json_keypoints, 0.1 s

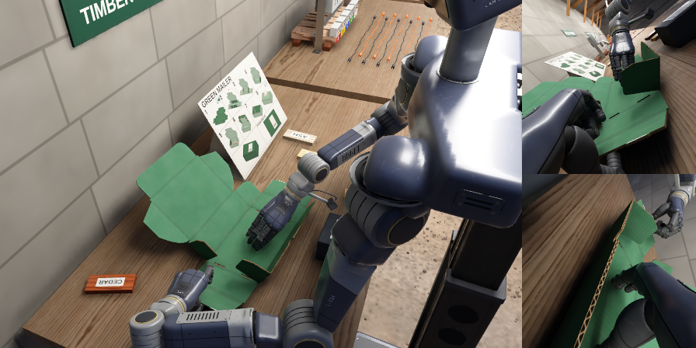R 393 -39 861, 44 0 -90, 7 100 3, 96, tips 9 -13 122, 16 105 124, 4 103 125, -13 105 122, -28 103 103. L 437 229 894, 4 -47 -88, -8 88 -47, 28, tips 16 -17 106, 16 -76 107, 6 -44 74, -10 -40 66, -21 -39 60. Base. Camera 50 733 1767, 33 -70 -63, -91 -42 -1
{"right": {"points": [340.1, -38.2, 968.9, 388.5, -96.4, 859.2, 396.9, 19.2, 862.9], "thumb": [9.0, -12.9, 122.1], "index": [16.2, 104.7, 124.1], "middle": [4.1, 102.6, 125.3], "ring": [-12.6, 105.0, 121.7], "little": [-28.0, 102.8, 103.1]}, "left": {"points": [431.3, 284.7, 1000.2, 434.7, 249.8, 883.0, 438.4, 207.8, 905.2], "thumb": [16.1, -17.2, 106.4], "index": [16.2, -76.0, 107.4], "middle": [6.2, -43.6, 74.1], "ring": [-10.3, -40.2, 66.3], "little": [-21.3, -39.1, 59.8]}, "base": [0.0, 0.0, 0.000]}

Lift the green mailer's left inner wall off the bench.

{"right": {"points": [343.1, -39.1, 956.1, 389.9, -95.8, 847.3, 397.8, 10.6, 847.5], "thumb": [15.0, -8.7, 124.3], "index": [21.2, 102.9, 125.7], "middle": [4.1, 104.1, 125.2], "ring": [-12.5, 105.1, 121.7], "little": [-28.1, 102.3, 104.0]}, "left": {"points": [428.3, 288.5, 1004.9, 436.0, 236.6, 894.4, 441.3, 198.9, 922.7], "thumb": [16.2, -17.8, 106.0], "index": [16.0, -76.1, 107.4], "middle": [6.0, -43.7, 73.9], "ring": [-10.4, -40.3, 66.7], "little": [-20.6, -39.2, 59.2]}, "base": [0.0, -0.2, 0.000]}
